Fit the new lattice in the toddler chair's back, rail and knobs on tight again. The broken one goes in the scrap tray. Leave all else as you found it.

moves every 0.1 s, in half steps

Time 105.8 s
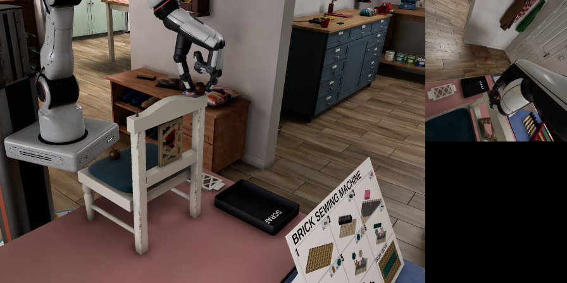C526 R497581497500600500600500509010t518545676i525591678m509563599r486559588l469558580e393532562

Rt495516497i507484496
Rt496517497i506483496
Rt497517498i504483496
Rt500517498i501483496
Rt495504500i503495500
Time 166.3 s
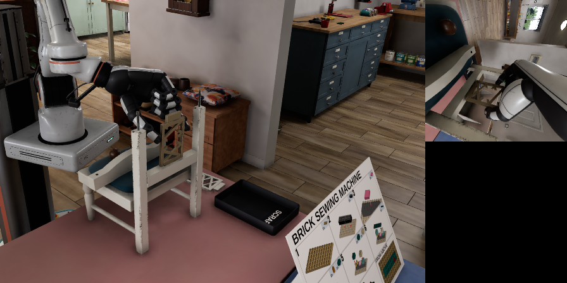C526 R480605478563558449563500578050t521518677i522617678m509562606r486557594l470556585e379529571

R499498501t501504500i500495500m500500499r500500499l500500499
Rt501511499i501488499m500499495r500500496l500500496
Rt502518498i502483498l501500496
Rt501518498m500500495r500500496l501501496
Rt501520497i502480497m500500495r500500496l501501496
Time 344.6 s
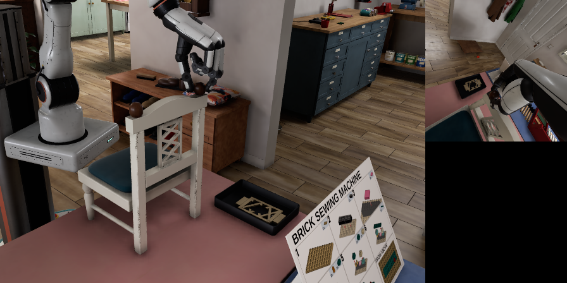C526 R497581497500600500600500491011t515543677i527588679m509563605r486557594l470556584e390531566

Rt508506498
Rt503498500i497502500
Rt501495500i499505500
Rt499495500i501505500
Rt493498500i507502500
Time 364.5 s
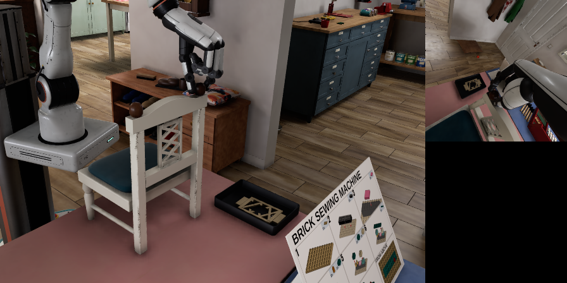C526 R497581497500600500600500491000t503551677i539581678m510563605r486558594l470557585e390531566

Rt508502500i496499499
Rt510501499i494500499
Rt511501499i492500499
Rt513502499i492499499
Rt512504499i492498499
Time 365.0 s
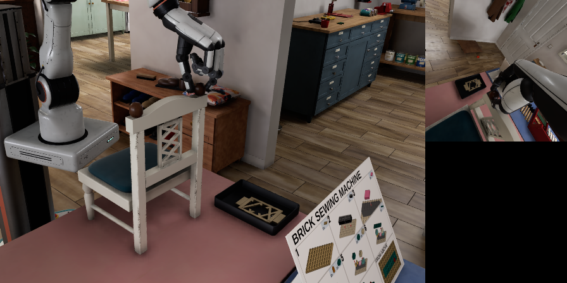C526 R497581497500600500600500491009t511544677i530587678m510563605r486558594l470557585e390531566

Rt511505499i493497499
Rt509506498i495496498
Rt504499499i497502499
Rt501496500i499505500
Rt499496500i500505500
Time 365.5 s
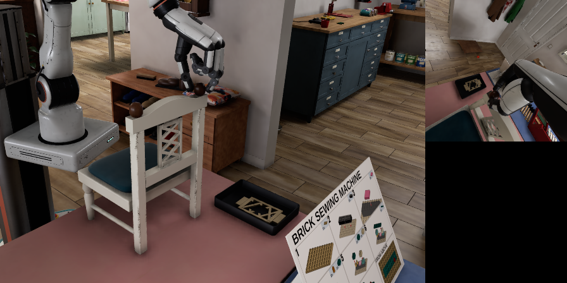C526 R497581497500600500600500491014t521541677i522591678m510563605r486558594l470557585e390531566

Rt493498500i506503500
Rt486502500i513498500
Rt482507500i517493500
Rt485510500i514491500
Rt494509500i506491500
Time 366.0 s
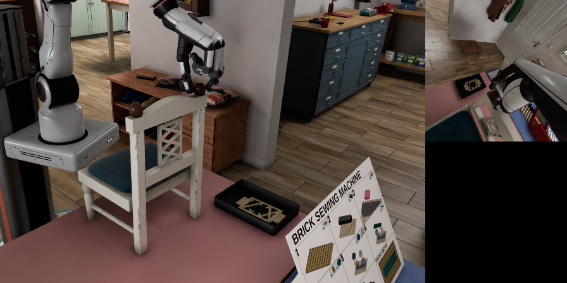C526 R497581497500600500600500491012t504543677i538590678m510563605r486558594l470557585e390531566

Rt502509499i499492499
Rt506508499i495492498
Rt507505500i496495499
Ri497498499
Rt507502500i496499499
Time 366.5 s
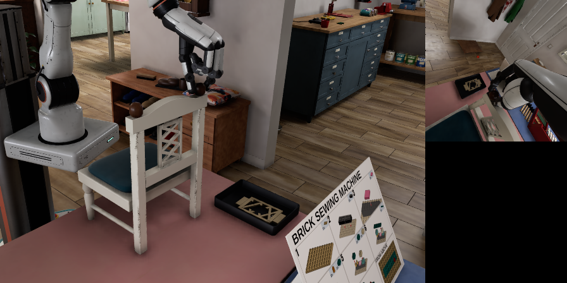C526 R497581497500600500600500491000t503551677i538581678m510563605r486558594l470557585e390531566

Rt509502499i495500499
Rt511501499i493500499
Rt512502499i492499499
Rt513503499i492498499
R499498501t512504499i493497499
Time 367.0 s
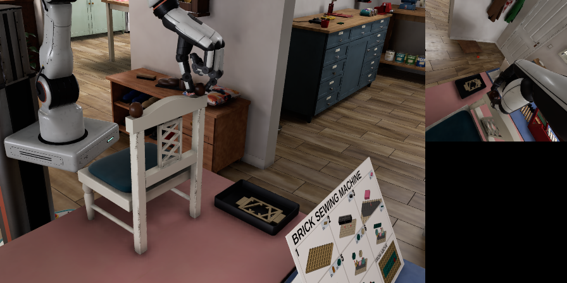C526 R497581497500600500600500491009t511545677i530587678m510563605r486558594l470557585e390531566

Rt510506498i494496498
Rt505500500i496501500
Rt502497500i498504500
Rt501496500i500505500
Rt496497499i503504499
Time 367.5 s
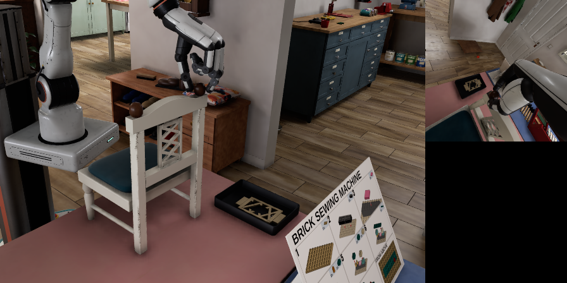C526 R497581497500600500600500491016t521540677i522592678m510563605r486558594l470557585e390531566

Rt489500500i510500500
Rt483506500i516495500
Rt483510500i516491500
Rt490510500i509491500
Rt499509499i502492499
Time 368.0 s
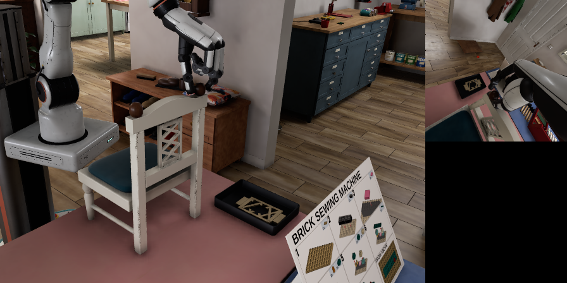C526 R497581497500600500600500491006t501547677i542586678m510563605r486558594l470557585e390531566

Rt505508499i496492499
Rt506507499i495493499
Rt506504500i496497499
Rt507503500i497498499
Rt509502500i496499499
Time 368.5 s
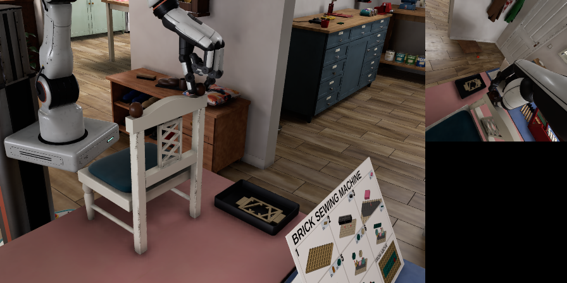C526 R497581497500600500600500491000t503551677i538581678m510563605r486558594l470557585e390531566

Rt510501499i494500499
Rt512501499i493500499
Rt513502499i492499499
Rt512504499i492498499
Rt511505498i493497498
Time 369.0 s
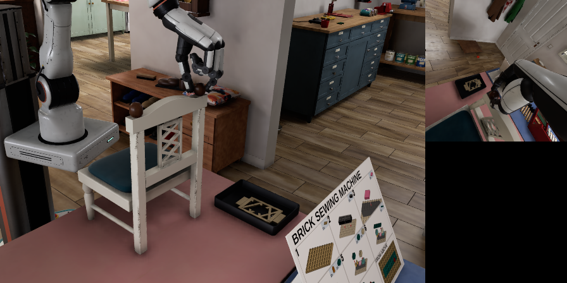C526 R497581497500600500600500491011t515544677i527588679m510563605r486558594l470557585e390531566

Ri495496498
Rt503499500i497503500
Rt501496500i499505500
Rt498496500i501505500
Rt492498500i507502500
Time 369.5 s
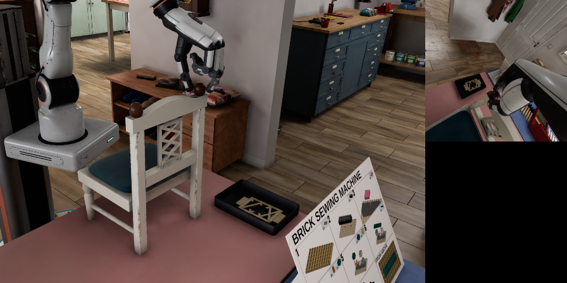C526 R497581497500600500600500491017t521540677i522593678m510563605r486558594l470557585e390531566

Rt485503500i514497500
Rt482508500i517492500
Rt487510500i512490500
Rt495509499i504492499
Rt503509499i498492499
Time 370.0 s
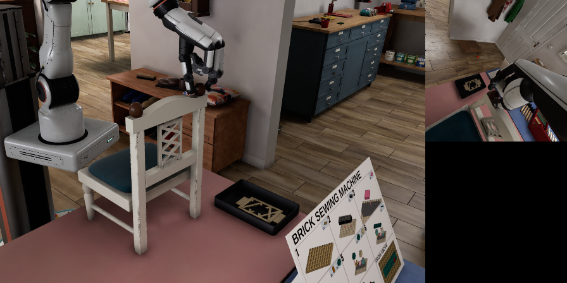C526 R497581497500600500600500491005t501547677i542585678m510563605r486558594l470557585e390531566

Rt506508500i495493499
Rt507505500
Rt507503500i497498499
Rt508502500i496499499
Rt510501499i495500498
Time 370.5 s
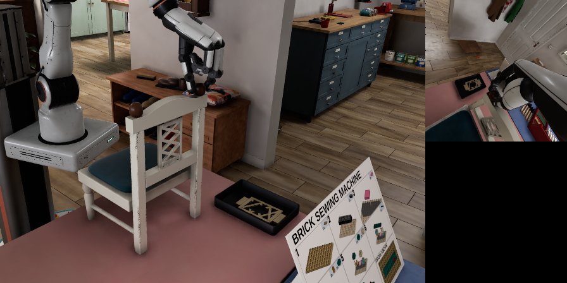C526 R497581497500600500600500491001t503550677i538582678m510563605r486558594l470557585e390531566

Rt511501499i493500499
Rt512502499i492499499
Rt512503499i492498499
Rt511505499i493497499
Rt510506498i495496498
